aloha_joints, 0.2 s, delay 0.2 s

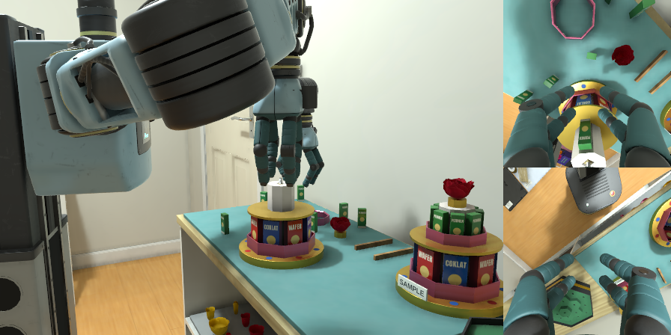R joints 98 66 -76 135 108 -102 3, 326 -202 277, 0 0 -100, 36 93 0, 35, tips 19 -26 131, 19 25 131, -19 26 131, -19 -26 131. L joints 109 54 -114 104 -81 79 7, 473 241 168, -1 0 -100, 77 -64 0, 34, tips 18 25 131, 19 -25 131, -19 -25 131, -19 25 131. Torso joints 667. Base. Camera 195 -814 398, 14 97 -18, 99 -15 -2
[1.901, 0.935, -1.994, 1.811, -1.412, 1.376, 0.129, 0.30, 0.018, 0.025, 0.131, 0.019, -0.025, 0.131, -0.019, -0.025, 0.131, -0.019, 0.025, 0.131, 1.717, 1.145, -1.324, 2.356, 1.884, -1.788, 0.053, 0.31, 0.019, -0.026, 0.131, 0.019, 0.025, 0.131, -0.019, 0.026, 0.131, -0.019, -0.026, 0.131, 0.667, 0.000, 0.000, 0.000]

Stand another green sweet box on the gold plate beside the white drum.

[1.743, 0.887, -2.022, 1.619, -1.474, 1.249, -0.185, 0.30, 0.018, 0.025, 0.131, 0.019, -0.025, 0.131, -0.019, -0.024, 0.131, -0.019, 0.024, 0.131, 1.718, 1.147, -1.324, 2.358, 1.885, -1.788, 0.054, 0.31, 0.019, -0.025, 0.131, 0.019, 0.025, 0.131, -0.019, 0.026, 0.131, -0.019, -0.025, 0.131, 0.667, 0.000, 0.000, 0.000]
